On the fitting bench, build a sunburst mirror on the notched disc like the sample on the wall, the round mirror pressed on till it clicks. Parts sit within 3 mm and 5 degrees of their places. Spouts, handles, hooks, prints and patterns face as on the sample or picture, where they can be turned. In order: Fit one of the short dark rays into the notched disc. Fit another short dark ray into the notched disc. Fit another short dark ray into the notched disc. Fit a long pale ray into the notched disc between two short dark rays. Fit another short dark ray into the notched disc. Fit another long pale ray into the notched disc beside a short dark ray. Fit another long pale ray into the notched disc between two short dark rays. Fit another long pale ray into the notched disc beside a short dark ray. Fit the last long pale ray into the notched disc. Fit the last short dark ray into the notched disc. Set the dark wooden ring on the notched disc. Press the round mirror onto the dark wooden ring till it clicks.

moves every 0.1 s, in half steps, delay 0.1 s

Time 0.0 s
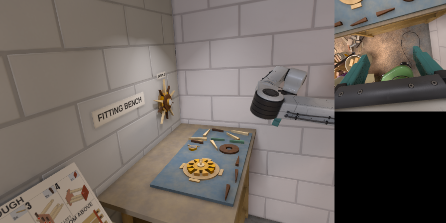C516 R632601506472595514549501587094e590556441

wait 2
R500500506502498498500
R498498512506494496500e500502498
R499498520510488494500e500496496
R497498528514484491500e500494494
R495498538518480487500e500498494
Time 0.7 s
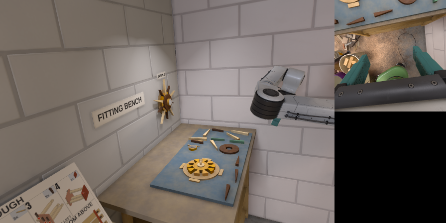C516 R632600510474595518543495590094e590556440

R492494544521476485500e500496490
R488492552525472483500e497498486
R484488561529468479500e497498484
R478484567533464477500e497498482
R471478571537462475500e499498482
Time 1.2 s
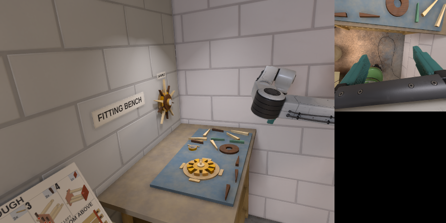C516 R628599524483593533516469594094e590555438

R461472576539460473500e499496480
R453464580543456470500e499496482
R445456582545454466500e499496482
R435450580549456464500e499498478
R425442577551456462500e501494480
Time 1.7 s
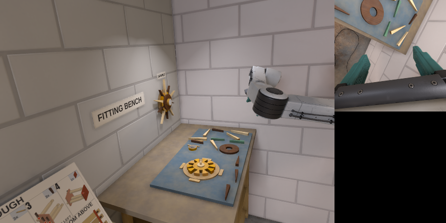C516 R616590544488579561469439573094e590553434

R417434571555456460500e501496480
R410428565556458458500e499500480
R406422558558462458500e499500482
R406418548560466456500e501496486
R407414537560470454500e501496486
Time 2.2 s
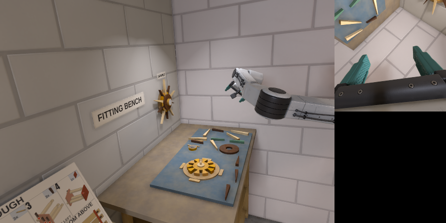C516 R593571562483546587425436519094e590553430

R409414525562476454500e500500490
R415412515562484456500e500502490
R420416503560492456500e500502492
R426416493560498458500e500502494
R433418482559504460500e500502494
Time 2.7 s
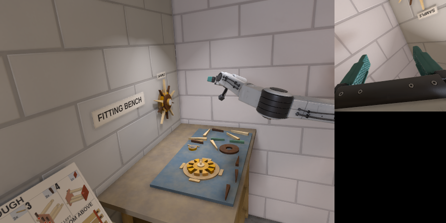C516 R572551567479506598406470481094e591552427

R443424472555512462500e498508496
R447430464553518464500e498510496
R458436458549524468500
R466444451543528472500
R476450447537530477500
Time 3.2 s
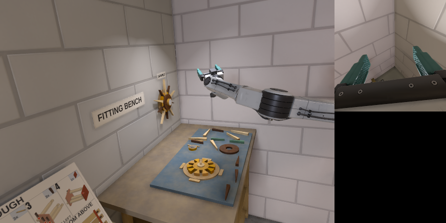C516 R556530558487461591401515492094e591552426

R484458445533534479500
R490464444529536483500
R496472444523538485500e500498500
R500478444518538487500e502494496
R504484446514536491500e500498498
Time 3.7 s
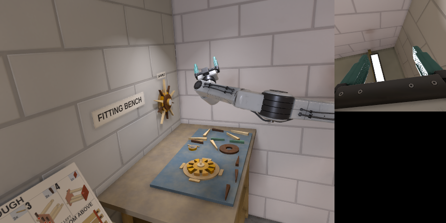C516 R553521543506439579409529529094e590553425

R504492450512534494500e500502500
R506494452508534494500
R508496456506532496500
R509500460504528498500
R509502466500524498500
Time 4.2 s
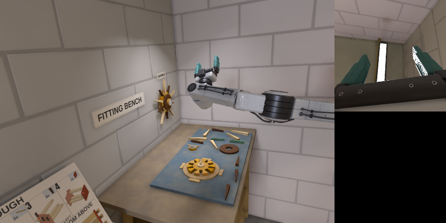C516 R554519530526432569424531558094e590553424

R507502470500520500500e502494500
R505502476500516500500
R505502482500512500500
R505502486500510500500
hold
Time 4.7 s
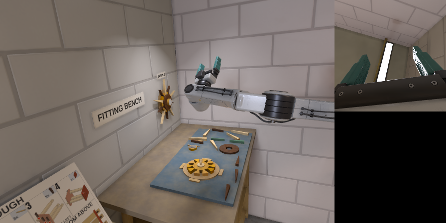C516 R556520523536433565434531569094e590553424

hold
R500498500
B502498497
B506494490
B512489481
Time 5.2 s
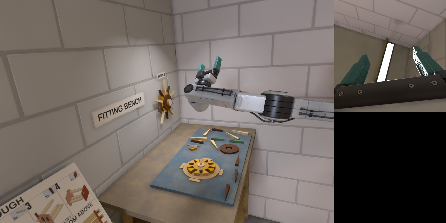C516 R556520524537432564436531570094e590553425

B519484471
B524479463
B527475457
B529472452
B531471449
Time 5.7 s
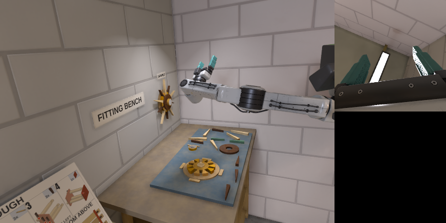C516 R561520563545433558446531578094e582553456

B532470448
B531471450
B529473453
B526476458
B522480465
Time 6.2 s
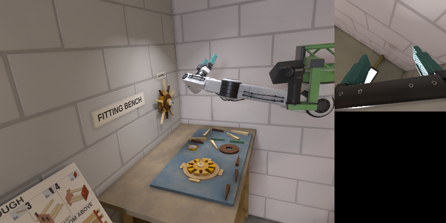C516 R576520616555432549462531587094e576553508

B517484473
B511490482
hold
hold
hold
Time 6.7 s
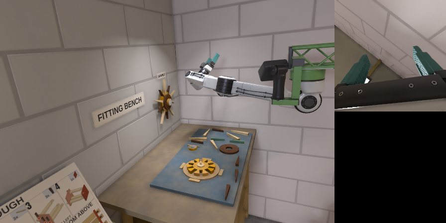C516 R584520636559432545468531589094e577553532

R502500500498500500500
hold
hold
R500500502
hold
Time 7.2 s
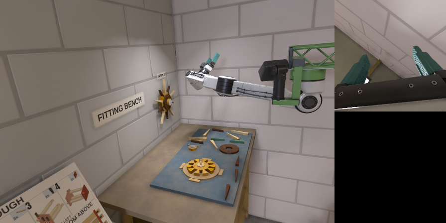C516 R584520635559433545468532589094e577553531

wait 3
R502498502
R502494504502498500500
R502490508502494500500
R504488512502492498500
R507484514504492498500e500506504
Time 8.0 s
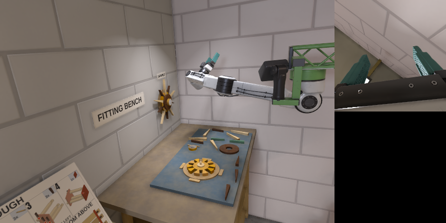C516 R584519636558432546466531589094e577553531

R507480518506490498500e500512506
R505478522506488498500e502510508
R507474524506486498500e502510508
R507470524506482496500e500510506
R505466524506480496500e500510506
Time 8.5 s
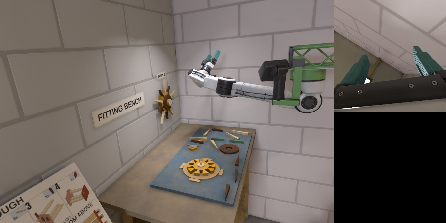C516 R586514642551429548458528586094e577555534

R505462526504478496500e498514510
R503460526504476496500e498516512
R501458524506476496500e502516512
R497454522504474496500e502516510
R495452522504470496500e503518514
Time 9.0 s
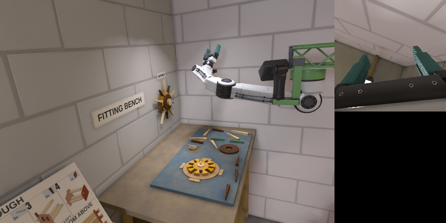C516 R586504648538425553442525577094e578558536

R491450516502468496500e501520514
R487450515500468496500e502522510
R480450509500466496500e503518514
R472452505498466494500e503520514
R466454499496464494500e504528512
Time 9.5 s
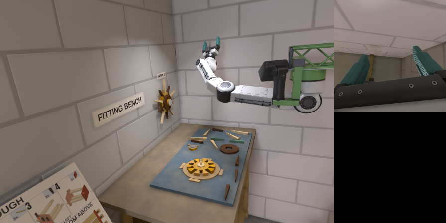C516 R583491653519423561423526558094e578563539

R460458491494464494500e504530510
R451462486490464494500e502526512
R443464480488464492500
R437474476486464491500
R431482473481470487500
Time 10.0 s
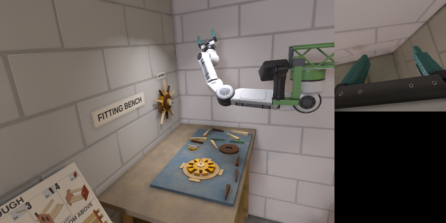C516 R571480650493427568410534528094e579570542

R433486472479480481500e513526524
R441492476479492475500e521524539
R460502489481508467500e528522547
R486502497485526461500e532508553
R514506511486546456500e540502561
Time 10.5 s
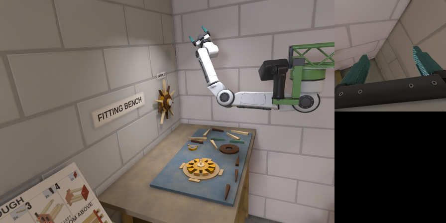C516 R556477644472444578416554508094e583575549

R547498516492564456500e544494560
R573496515498580458500e550492562
R592486503507588462500e558490566
R597482484515592467500e562488566
R589480463523590473500e562492558
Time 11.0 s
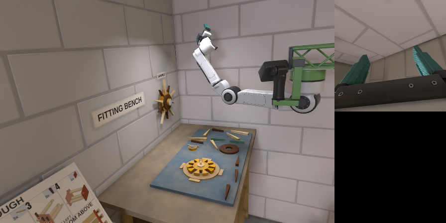C516 R569476647507454589460580544094e596574566

R566478446535580479500e562492554
R540478432545566482500e562492550
R511482426551548482500e560488544
R481494425555530480500e553494536
R457502430555512478500e549492528
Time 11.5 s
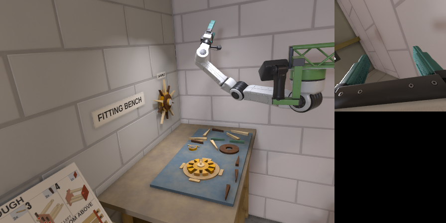C516 R584471632545425549516561578094e612572580

R442510438553496474500e547492524
R432522448549484468500e545492524
R424536459543476464500e545494520
R423550467537474461500e543496518
R427560475530474459500e543492518
